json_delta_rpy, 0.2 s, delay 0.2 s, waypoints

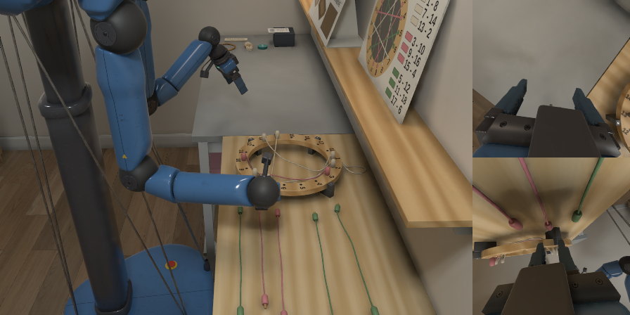R 383 -163 819, 9 80 -60, -99 12 0, 28. L 388 403 903, 42 20 -89, 37 -93 -3, 94. Base. Camera 215 -1175 1578, 9 84 -53, 99 -12 -2

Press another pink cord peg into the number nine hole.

{"right": {"position": {"x": -2.3, "y": 0.3, "z": -33.9}, "rotation": {"roll": -0.1, "pitch": 0.0, "yaw": 0.0}}, "left": {"position": {"x": 0.1, "y": 0.2, "z": -0.2}, "rotation": {"roll": 0.0, "pitch": -0.1, "yaw": -0.4}}, "base": {"forward": 0.4, "left": 0.3, "turn_left": 0.0}}
